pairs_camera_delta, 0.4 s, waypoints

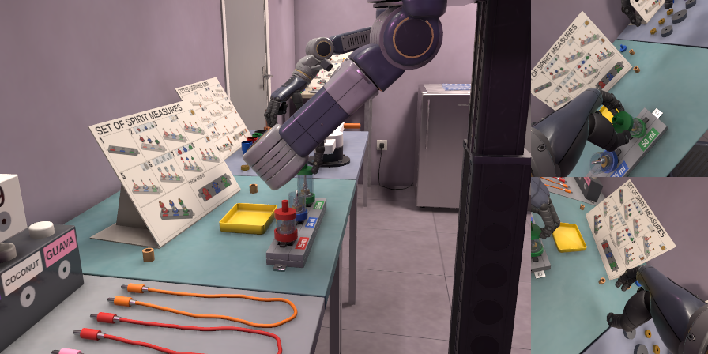R 61 -149 1429, 4 96 28, -94 13 -33, 53, tips 15 13 124, 24 80 125, 6 81 125, -10 40 66, -22 39 59. L 97 -23 1205, 4 96 28, 85 12 -52, 36, tips 15 -23 124, 24 -74 125, 6 -74 125, -10 -40 64, -21 -39 57. Base. Camera 447, -4 -96 -28

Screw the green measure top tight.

R: position x=+0 y=+0 z=+0 grip=+1 thumb thumb_x=+0 thumb_y=-1 thumb_z=+0 index index_x=+0 index_y=+1 index_z=+0 middle middle_x=+0 middle_y=+0 middle_z=+0 ring ring_x=+0 ring_y=+0 ring_z=+0 little little_x=+1 little_y=+0 little_z=+0 | L: position x=+0 y=+0 z=+0 rotation rx=+0.3 ry=+10.0 rz=+2.9 grip=-15 thumb thumb_x=+3 thumb_y=-31 thumb_z=-10 index index_x=-2 index_y=+17 index_z=-4 middle middle_x=-1 middle_y=+16 middle_z=-5 ring ring_x=+0 ring_y=+0 ring_z=-4 little little_x=+0 little_y=+0 little_z=-3 | base forward=+0 left=+0 turn_left=+0.0
